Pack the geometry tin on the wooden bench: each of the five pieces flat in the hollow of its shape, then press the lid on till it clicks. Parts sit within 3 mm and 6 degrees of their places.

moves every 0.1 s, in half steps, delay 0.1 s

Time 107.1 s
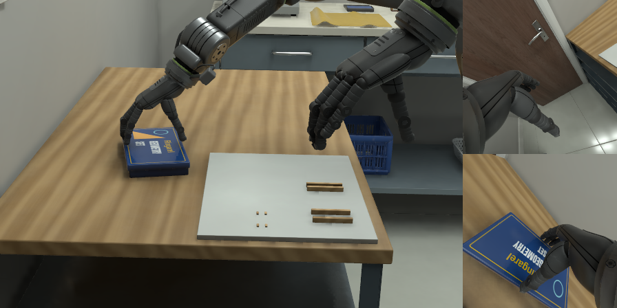C519 R464609588500600500402500480081t512489603i517589604m503589605r490589602l476586587e541538638 L534561446500600500599500512080t513510603i518411604m503410605r489410602l476412586e625532420

R501502502i500497501
R501502502t500508502i500496501m500497501
R501504502t501500500i500499500m500499500
R503506500t500499500
R503510500
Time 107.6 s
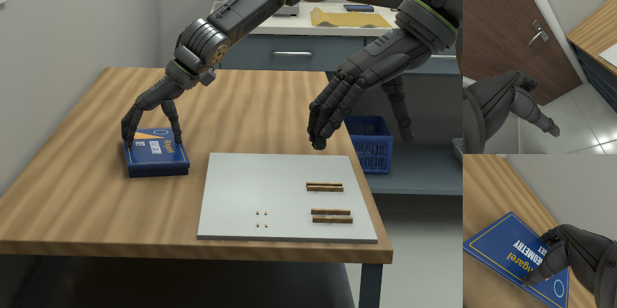C519 R464610588500600500402500480079t513495605i517586605m503586605r490588602l476586587e540538638 L534560446500600500599500512080t513510603i518411604m503410605r489410602l476412586e625532420

R503512500
R501514502499500498500
R501518502m501500501
R501522502
R502524503m501500502
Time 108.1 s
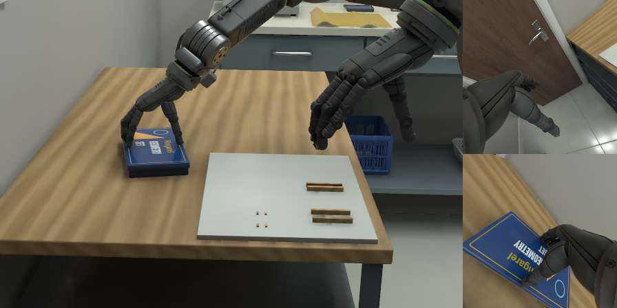C519 R463610588499600500402498481081t512492604i517586605m503586604r490588602l476586587e540539638 L534560446500600500599500512080t513510603i518411604m503410605r489410602l476412586e625531420

R502526503t501500500
R502528503
R502528503
Rm501501502
R502528503
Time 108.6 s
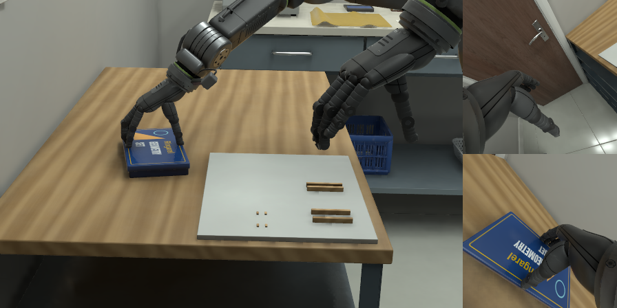C519 R463611588497600500402497481081t512491604i517586605m503586604r490588602l476586587e540539638 L535560445500600500599500512080t513510603i518411604m503410605r489410602l476412586e625531420

Rt501502500
hold
Rt501502501m501501503
hold
R502526503t502503501m502501503
R502516503t502497499i500506498m502508501r499505498l500504497
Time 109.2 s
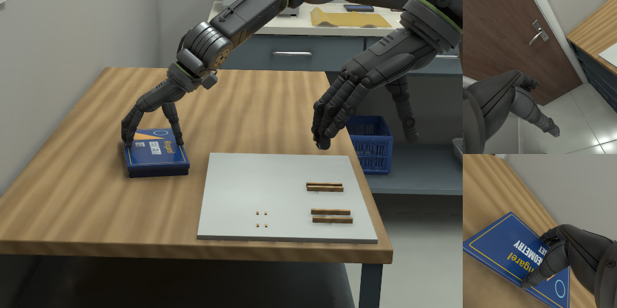C519 R464611588497600499402497481081t512492604i517586605m503586605r490588602l476586587e540539638 L535560445500600500599500512080t513510603i518411604m503410605r489410602l476412586e625531420

R501500502t501488494i500511494m502515496r499511495l501507496
R501480502t503483490i500514492m502518493r500510495l500510492
R500456500t500486491m501518492r500509495l500509493e504474502
R503428500t499495496m499508494r500506496e510460507
R508414501m499500498e510458507
